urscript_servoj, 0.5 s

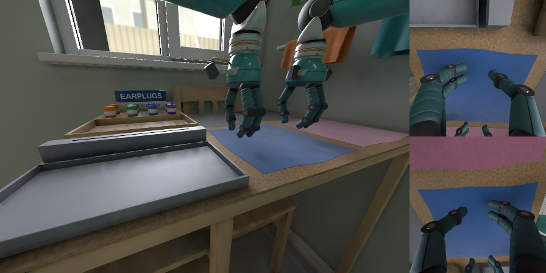R joints 68 99 -36 114 -82 86 38, 448 -382 43, 1 0 -100, -100 0 -1, 37, tips 0 -28 146, 12 26 146, -12 26 146. L joints 129 6 -80 63 -83 87 84, 446 -204 40, -1 0 -100, 100 0 -1, 38, tips 0 28 146, 12 -27 146, -12 -27 147. Torso joints 340. Base. Head -19 19. Camera 178 -30 123, 90 -31 -32, -32 -95 0
servoj([1.1926, 1.7287, -0.6279, 1.9933, -1.4396, 1.5047, 0.6562]) # right
rq_move(180) # right
set_thumb([0.000, -0.028, 0.146]) # right
set_index([0.012, 0.026, 0.146]) # right
set_middle([-0.012, 0.026, 0.146]) # right
servoj([2.2527, 0.1094, -1.3910, 1.0945, -1.4497, 1.5183, 1.4634]) # left
rq_move(178) # left
set_thumb([0.000, 0.028, 0.146]) # left
set_index([0.012, -0.027, 0.146]) # left
set_middle([-0.012, -0.027, 0.147]) # left
set_torso([0.340])
set_base([0.000, 0.000, 0.0000])
set_head([-0.3287, 0.3308])

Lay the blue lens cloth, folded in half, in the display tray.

servoj([1.1635, 1.7232, -0.6411, 1.9993, -1.4631, 1.4692, 0.6579]) # right
rq_move(181) # right
set_thumb([0.000, -0.028, 0.145]) # right
set_index([0.012, 0.027, 0.146]) # right
set_middle([-0.012, 0.027, 0.146]) # right
servoj([2.2353, 0.1062, -1.4035, 1.1014, -1.4614, 1.5012, 1.4690]) # left
set_head([-0.3268, 0.3311])
